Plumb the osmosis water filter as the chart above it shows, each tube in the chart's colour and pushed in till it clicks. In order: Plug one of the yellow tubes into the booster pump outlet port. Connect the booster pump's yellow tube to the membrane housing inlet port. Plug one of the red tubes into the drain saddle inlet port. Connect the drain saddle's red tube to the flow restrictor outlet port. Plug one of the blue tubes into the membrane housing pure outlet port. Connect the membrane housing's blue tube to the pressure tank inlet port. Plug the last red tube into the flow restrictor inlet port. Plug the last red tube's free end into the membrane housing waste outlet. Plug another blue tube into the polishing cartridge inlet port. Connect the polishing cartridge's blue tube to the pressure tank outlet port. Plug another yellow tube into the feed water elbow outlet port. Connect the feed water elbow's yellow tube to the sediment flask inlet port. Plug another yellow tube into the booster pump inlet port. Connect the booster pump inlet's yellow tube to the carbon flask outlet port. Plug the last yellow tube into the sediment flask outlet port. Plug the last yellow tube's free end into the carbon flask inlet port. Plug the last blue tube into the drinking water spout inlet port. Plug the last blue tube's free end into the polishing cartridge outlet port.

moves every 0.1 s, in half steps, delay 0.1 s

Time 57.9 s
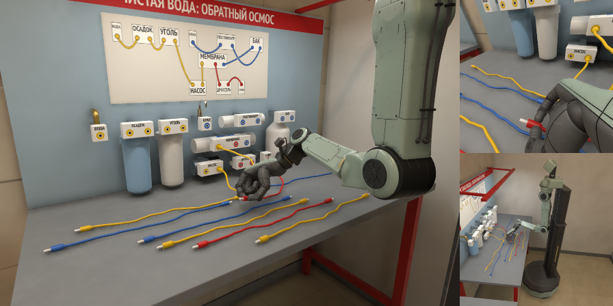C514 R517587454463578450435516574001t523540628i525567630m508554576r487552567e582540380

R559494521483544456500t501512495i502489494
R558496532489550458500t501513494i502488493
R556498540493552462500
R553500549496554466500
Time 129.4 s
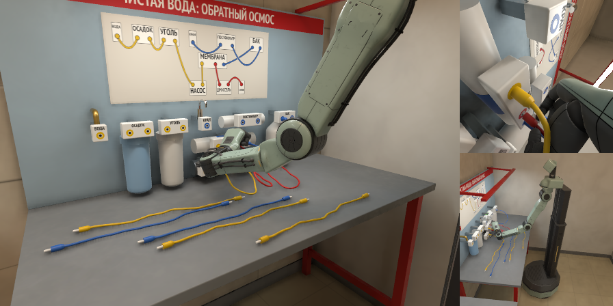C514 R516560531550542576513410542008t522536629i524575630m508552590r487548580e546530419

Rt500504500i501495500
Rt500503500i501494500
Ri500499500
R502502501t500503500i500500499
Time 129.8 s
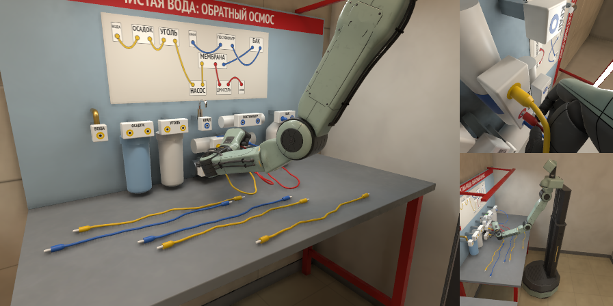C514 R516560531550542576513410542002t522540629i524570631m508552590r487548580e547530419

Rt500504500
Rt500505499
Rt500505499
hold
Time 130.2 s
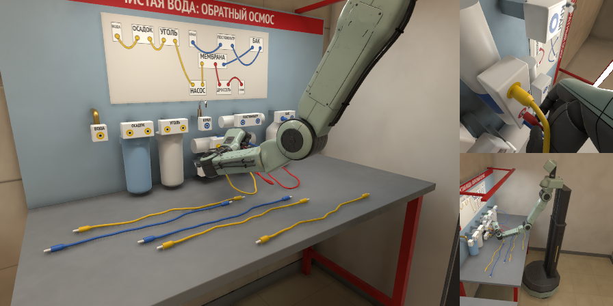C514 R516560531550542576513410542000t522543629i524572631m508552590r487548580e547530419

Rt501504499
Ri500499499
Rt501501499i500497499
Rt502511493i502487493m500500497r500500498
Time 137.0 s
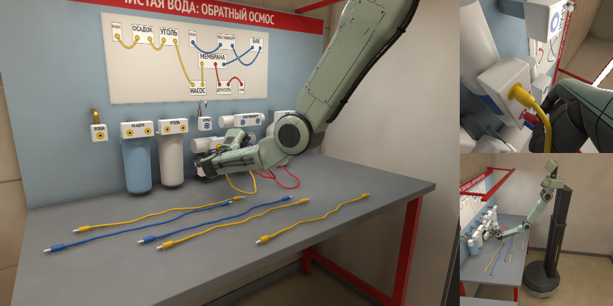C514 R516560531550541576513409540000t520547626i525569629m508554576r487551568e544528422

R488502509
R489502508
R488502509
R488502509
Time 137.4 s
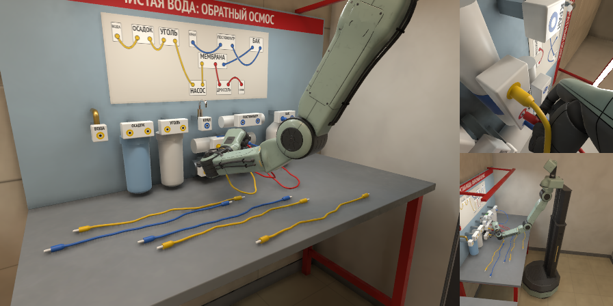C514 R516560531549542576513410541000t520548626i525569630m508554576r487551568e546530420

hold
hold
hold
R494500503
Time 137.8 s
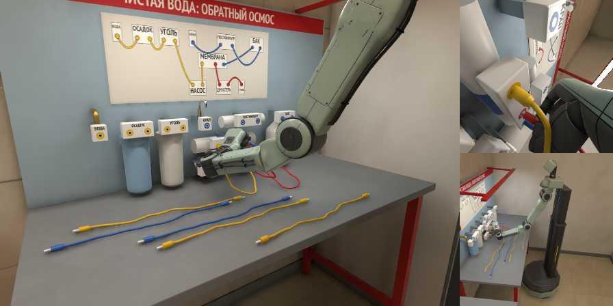C514 R516560531550542576513410541000t520548626i525568630m508554576r487551568e546530420

R498500499t505517491i504483489m500499502r500499502
R498500499t503503498i501495496m500498508r500499506
Rt502492502i499505500m500500509r500497511
Rt502490503i499507501m500500507r500498510
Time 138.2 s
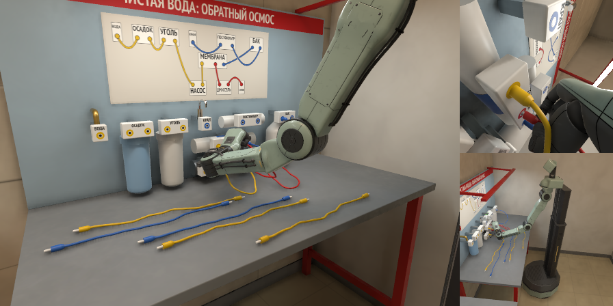C514 R516560531550542576513410541000t521547626i524569630m508553579r487550570e547530419

R498500499t500491502i499506501
R498500499t500493502m500500503
R497500496
Ri500499500m500500503
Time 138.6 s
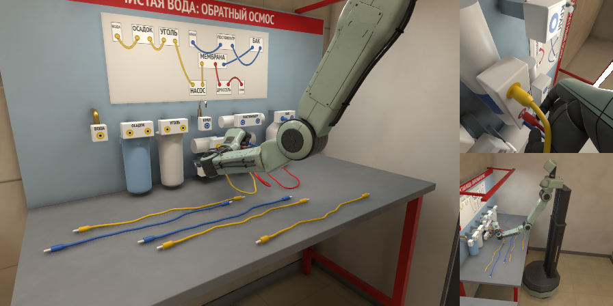C514 R516560531550542576513410542009t522536629i523576631m508553586r487548580e547530419

Ri500499500
Rt500500499
Rt500501499
hold
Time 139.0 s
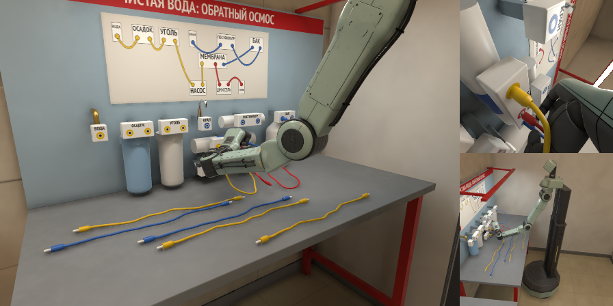C514 R516560530550542576513410542010t522535629i524575631m508553589r487548580e547530419

R498500499t500502500
Rt500501500i500499500
R498500499t500504500i500495500
Rt500504500i501495500
R498500499i501495500
Rt500502500i500495500
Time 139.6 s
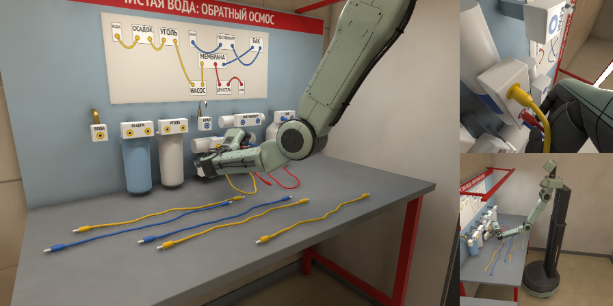C514 R516560530550542576512410542004t522539629i524571631m508553589r487548580e547530419

Rt500503500i500498500
Rt500504500i500500499
Rt501505499i500501499
Rt501505499
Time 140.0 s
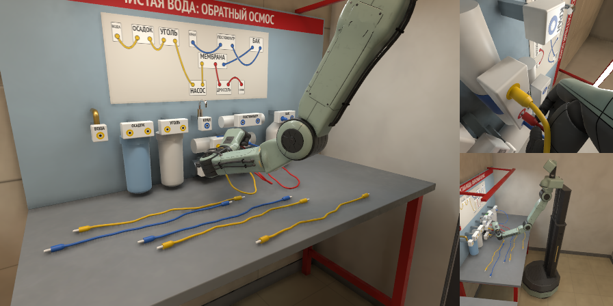C514 R516560530550542576513410542001t521542629i524570631m508553589r487548580e547530419

Rt501505500
hold
Rt501500500
Rt501505497i501494498m500500499r500500499
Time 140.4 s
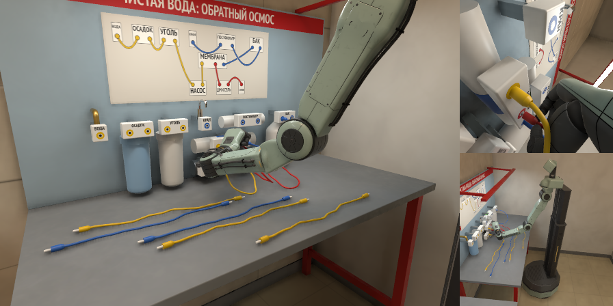C514 R516560530550542576513410542000t521544630i524571631m508553589r487548580e547530419

Rt503514492i503486493m500500496r500500497
Rt504523486i505478487r500500496
Rt505526484i505476484m500500496
Rm500500496r500500497
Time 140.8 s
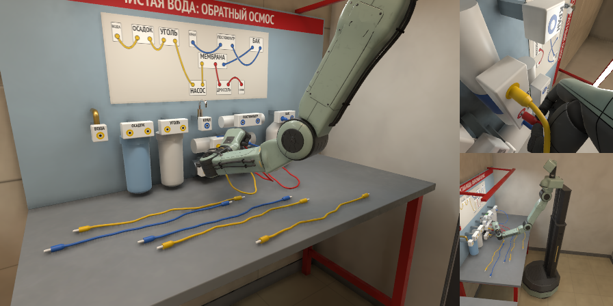C514 R516560530550542576513410542000t521546627i525568630m508553586r487548576e547530419

R499502502t505524485r500500497
R502504505m500500496r500500497
R499504511m500500496r500501497
R491506516r500501497
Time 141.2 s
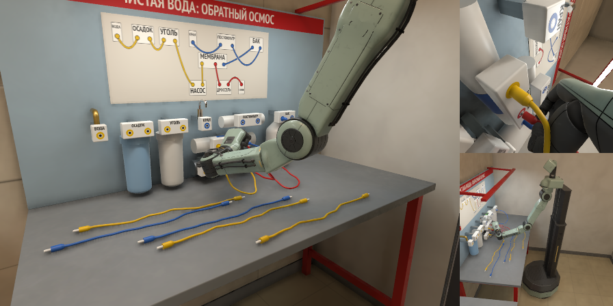C514 R516560531550542576513410541000t521547627i525568629m508554581r487549572e546530420

R484506521m500500497r500501497
R478504524m500500497r500501497
R474506527m500500497
R469506531r500501498
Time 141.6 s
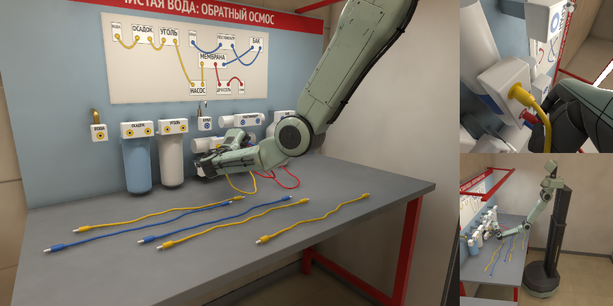C514 R516560531550541576513410541000t521547626i525568629m508554577r487550569e545529421

R467504535r500502499
hold
R480502516
R491502504
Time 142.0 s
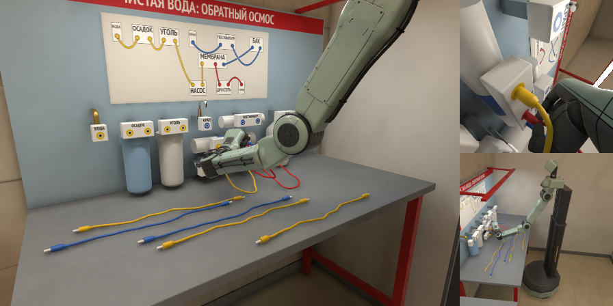C514 R516560532549542577513410541000t521547627i525568629m508554576r487552568e544528423

R495502502
hold
R494500503
hold
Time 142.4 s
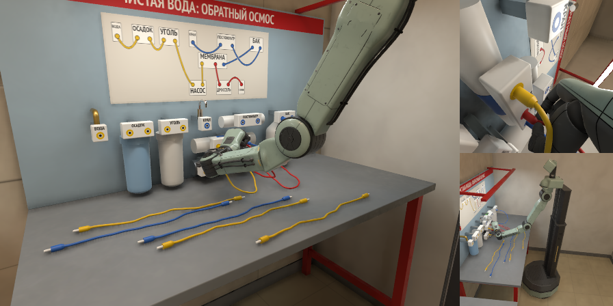C514 R516560532549542576513410541000t521547627i525568629m508554576r487552568e546530421

hold
hold
R494502503
R497500501t505519488i504481488m500500501r500499501
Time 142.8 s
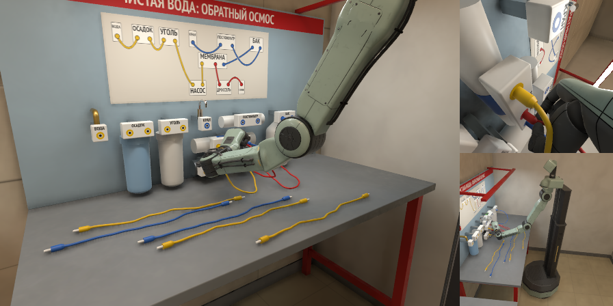C514 R516560532549542576513410541000t521548627i525568629m508554576r487552568e546530421

R499500497t503507495i502493495m500499506r500498505
R499500497t501492501i499506500m500499510r500497508
R499498493t501489502i498509501m499501509r500500508
R493488471t500489502i498510502m499500507r500499507
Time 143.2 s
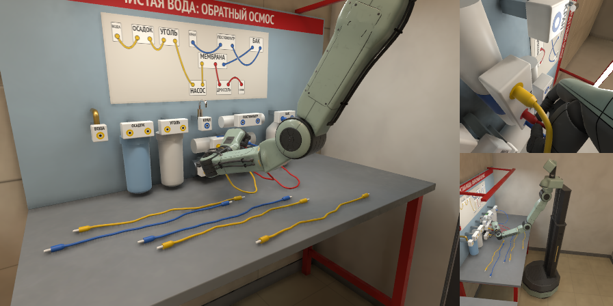C514 R516560532550542576513410542000t522543628i525571629m508552584r487549574e546530420

R487478449502502501500t500491501i499506501m500500503
R487460440503508511500i500501500m500500502
R484444441504514523500i500499500m500500501
R460452440493512535500t500499500
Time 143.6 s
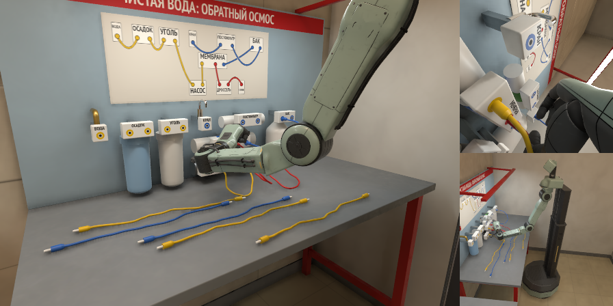C514 R513553521550544574520411540014t522532629i523578630m508553589r487549579e548532414

R433470439481506542500t500503500
R412500445471494537500
R397526451465482527500
R394540452465474518500
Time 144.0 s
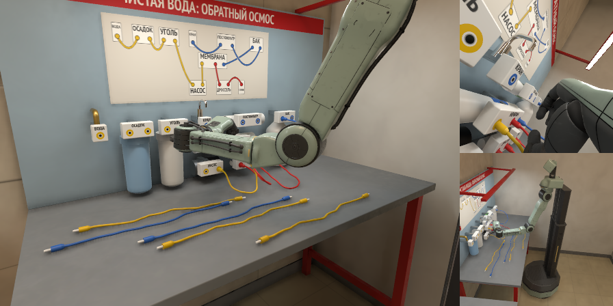C514 R494552506531570564542430557011t523535629i523578631m508553589r487549579e542531410

R395542450467470514500
R397542446470468513500
R397540442470466513500
R400538437471464512500
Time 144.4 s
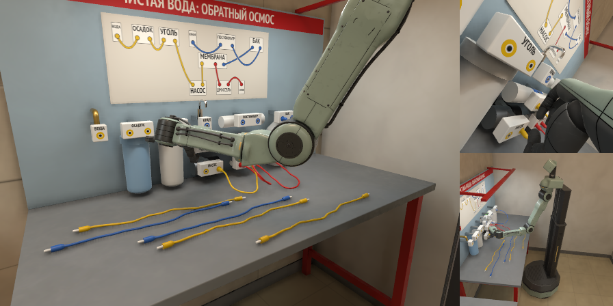C514 R473561496513584552533447578011t523535629i523578631m508553589r487549579e539530407

R402536433474464511500
R405534428475464512500
R408532422475464512500
R412530418475464512500
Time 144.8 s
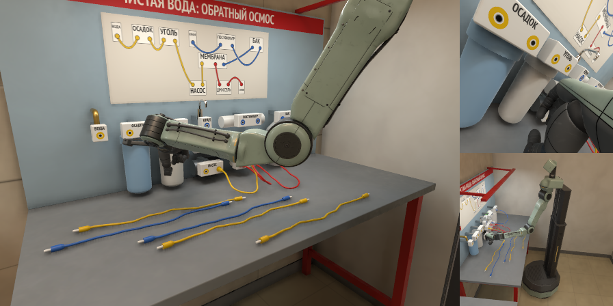C514 R450570479495593536514465593011t523535629i523578631m508553589r487549579e536529404

R414528415478464511500
R419524410478466511500
R421520407477466513500
R424516402479466514500
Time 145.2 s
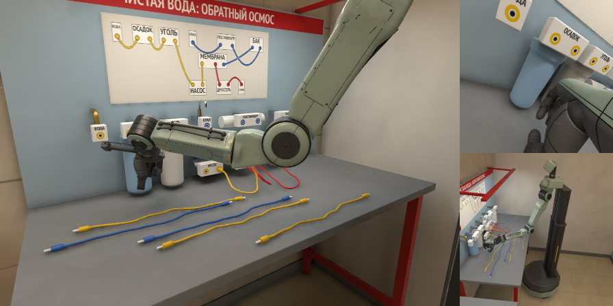C514 R431576459481597516490482598011t523535629i523578631m508553589r487549579e534529401

R429512400481466515500
R434508396480468516500
R439506394478468515500
R446506402481472515500
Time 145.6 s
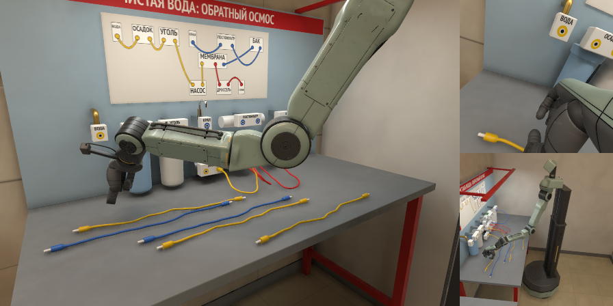C514 R414578432468595493465495593011t523535629i523578631m508553589r487549579e532528397

R453506411483476514500
R462518420484478512500
R472532435487482511500
R484544462492490507500
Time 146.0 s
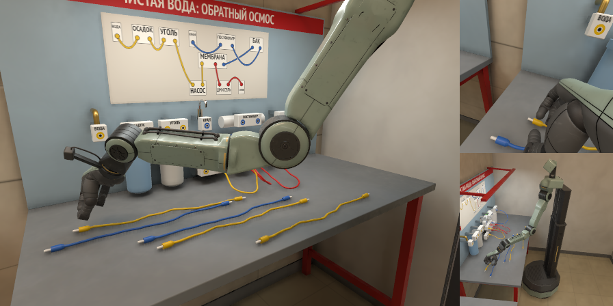C514 R405581415463591479451501587011t523535629i523578631m508553589r487549579e530528395

R495548484495496504500
R500532496
hold
hold
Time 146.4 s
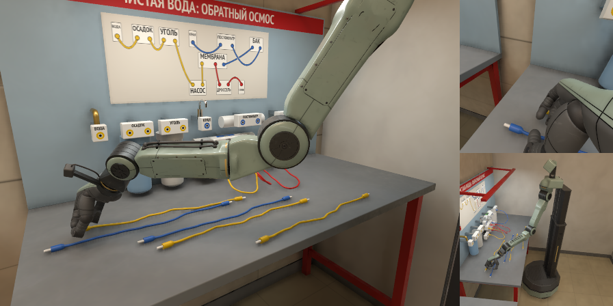C514 R404589410462589475448502586011t523535629i523578631m508553589r487549579e530527394

hold
hold
R480514491
R461528479500498500500
R462532477
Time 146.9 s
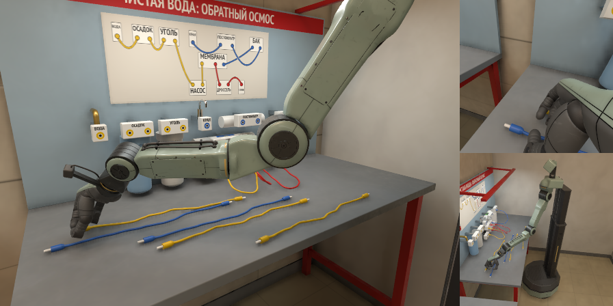C514 R402590410461589475448502586011t523535629i523578631m508553589r487549579e528526394

R473534483i500498500
R485532490t500504500i501495500
R494526494
R499516497t500504500i501495500
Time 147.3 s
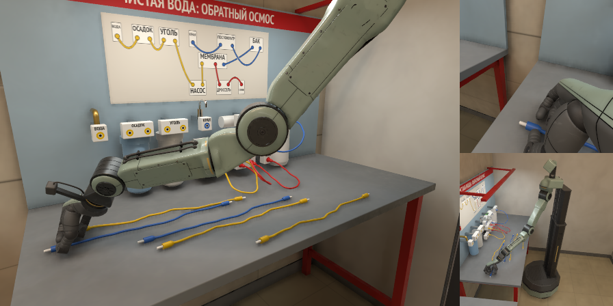C514 R396597406462589474448502585009t523536629i524576631m508553589r487549579e518520393

Ri500495500
R503506499500500500500i500495500
Rt500497500i499500500
Rt500502498i501497498m500500499r500500499
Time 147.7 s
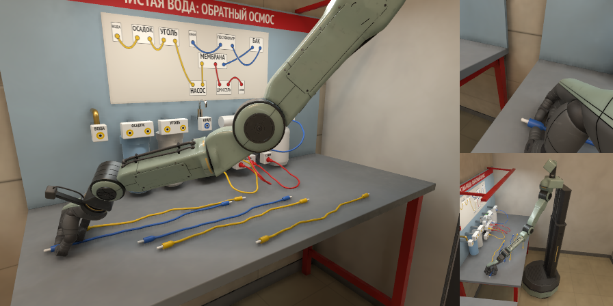C514 R395599405461588474448502585003t523539629i524570631m508553589r487549579e517519393

Rt501507496i502492496m500500496r500500496
R504504502499500502500t501512495i503488494
R502488501493500508500t501512495i502488494m500500496r500500496
R501472503490500515500i501489495m500500496r500500497
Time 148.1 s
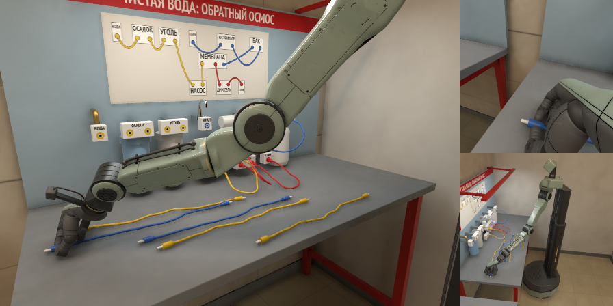C514 R395599405461588474447502585001t523540627i526568629m508553586r487549576e517519393

R511456513491502520500t501508497i500492497m500500496r500500497
R525450525496504520500t501507497i501493497m500500496r500501497
R546462545510508510500t501509497i501492496m500500496r500501497
R563484568527514496500t501510496i502490495r500501497
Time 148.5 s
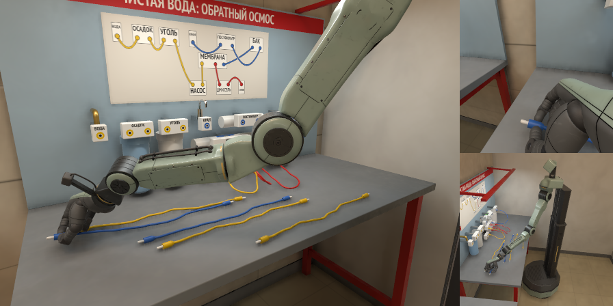C514 R397590408449581470449500586001t522540628i525568630m508553581r487549572e529527394

R571492587534520489500t501511495i502489494m500500497r500501497
R571486596536526488500t501512495m500501497r500501497
R573478601535528490500t502513494i502487493r500501498
R573472601532528492500
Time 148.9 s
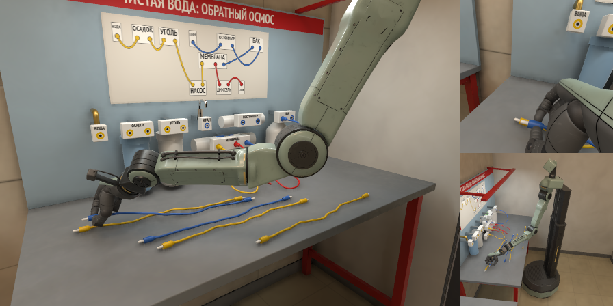C514 R412587427452587496460482590001t522540628i525567630m508553577r487551568e540532394

R573468599531530494500
R573464599531530494500
R574460597530530496500
R575458593527530496500
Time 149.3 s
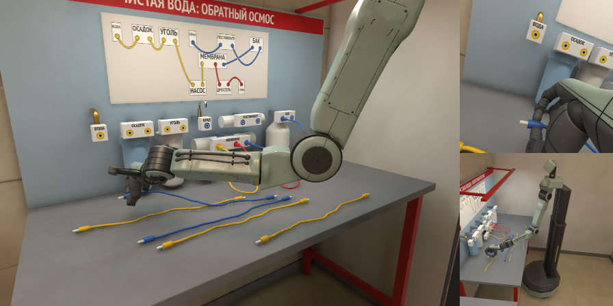C514 R429580450458587526478463590001t522540628i528567630m508554576r487551568e548535395

R578458590526530498500
R581454590526532498500
R583454586526532498500
R584454584526532498500
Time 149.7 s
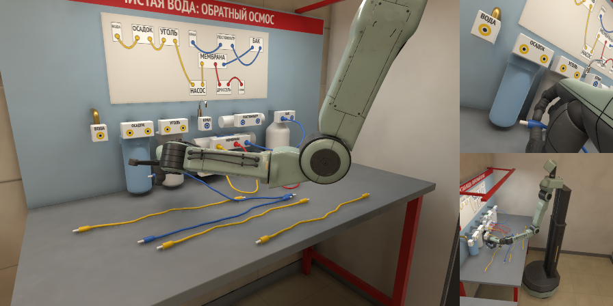C514 R446570471468580550497447585001t522540628i528567630m508554576r487551568e553537396

R588454582523532499500
R591456579522530498500
R595456577523530496500t503514494
R597458573523532496500
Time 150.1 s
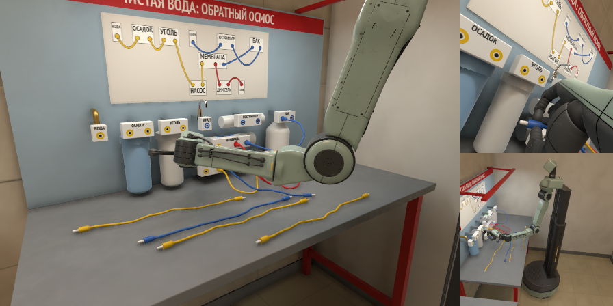C514 R466560489481571568515433573001t522540628i528567630m508554576r487551567e557537398

R599458570523532496500
R601460569523532496500
R604464568520530497500
R606466565518530496500
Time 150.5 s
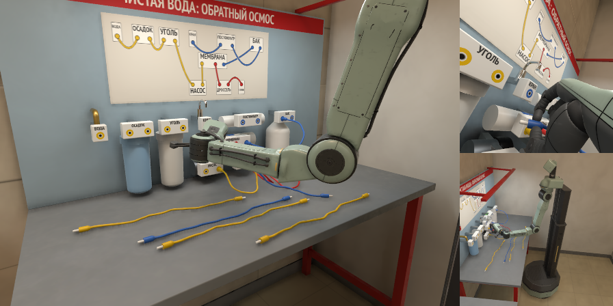C514 R491549507502558582529422555001t522540629i528567630m508554576r487551567e560538401

R609468559517532493500
R610470558515530492500t504514493
R614474555515530492500
R615478552514530492500
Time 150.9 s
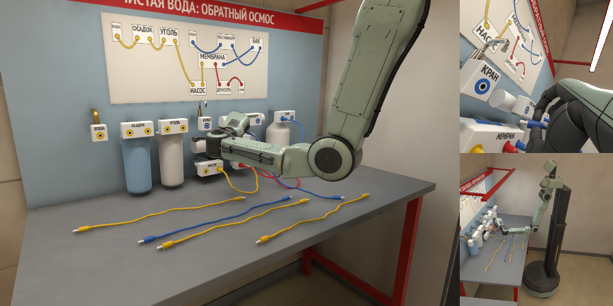C514 R513543519520549585536416540001t522540629i528567630m508554576r487551567e562538404

R608480548511528492500
R598484546509526491500
R570488556507522492500
R538492568505516496500
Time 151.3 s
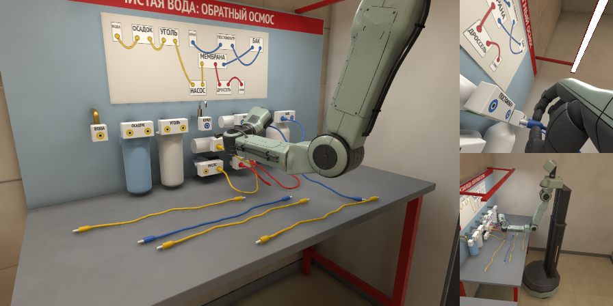C514 R537538530540540583537411525001t523540629i528567630m508554576r487551567e563537408

R505494566504510497500
R482496554
R483498532
R492498511
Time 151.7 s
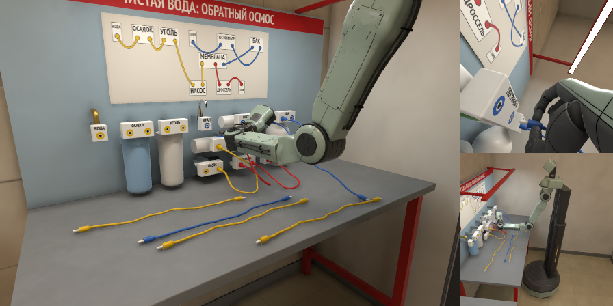C514 R541537544547537580537409520001t523540629i528567630m508554576r487551567e557533421

Rt504513494i499489494
Rt504509496i498492496r500501499
Rt502507497i497494497
Ri499494497
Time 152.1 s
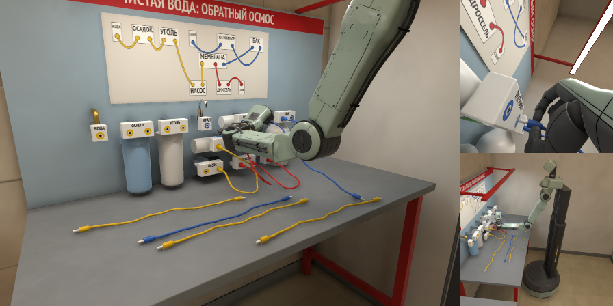C514 R540537545547537580537409520001t524540629i527567631m508554576r487551567e555532422

Rt500507497i500495497
Rr500500501
hold
hold
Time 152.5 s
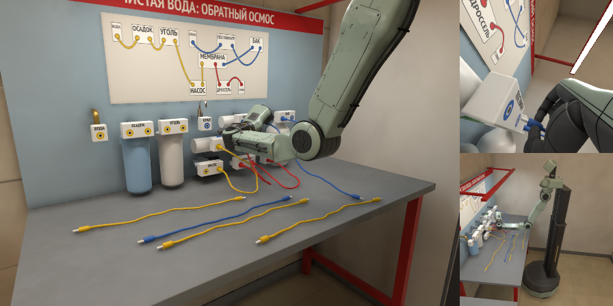C514 R540537545547537580537409520002t525540629i524568631m508554576r487552567e556532422

R501504498
R499510497
hold
hold
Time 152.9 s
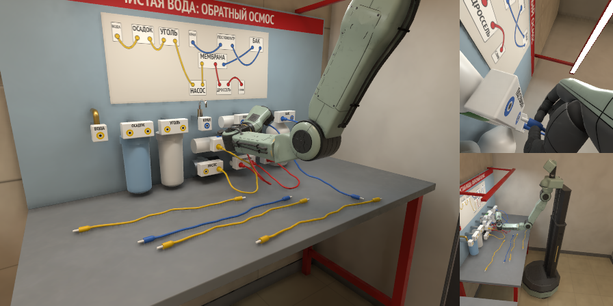C514 R540538545547537580537409520002t524540629i524568631m508554576r487552568e555532422

R499500502
hold
R500500500
hold
